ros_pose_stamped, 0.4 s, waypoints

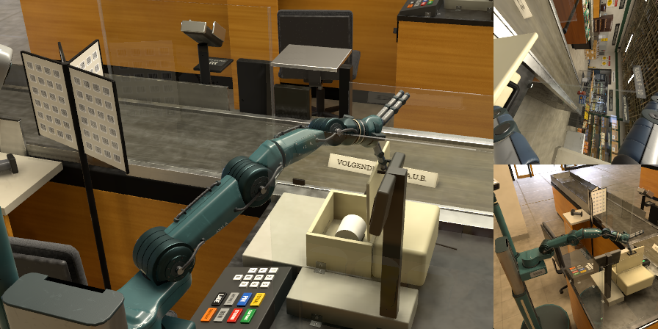R 759 -375 1261, 77 -58 -29, 23 -16 96, 106, tips 0 -94 99, 10 93 101, -10 93 101. Camera -798 -647 2042, 80 35 -48, 37 -93 -6
pose: {position: {x: 0.7594, y: -0.3746, z: 1.2612}, orientation: {x: 0.716, y: 0.361, z: 0.264, w: 0.536}}
gripper: {position: 0.1059}
thumb: {thumb_x: 0.0000, thumb_y: -0.0935, thumb_z: 0.0991}
index: {index_x: 0.0097, index_y: 0.0930, index_z: 0.1014}
middle: {middle_x: -0.0097, middle_y: 0.0930, middle_z: 0.1013}

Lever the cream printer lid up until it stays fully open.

pose: {position: {x: 0.7516, y: -0.4126, z: 1.2638}, orientation: {x: 0.703, y: 0.330, z: 0.293, w: 0.558}}
thumb: {thumb_x: 0.0000, thumb_y: -0.0946, thumb_z: 0.0974}
index: {index_x: 0.0097, index_y: 0.0938, index_z: 0.1009}
middle: {middle_x: -0.0097, middle_y: 0.0937, middle_z: 0.1009}
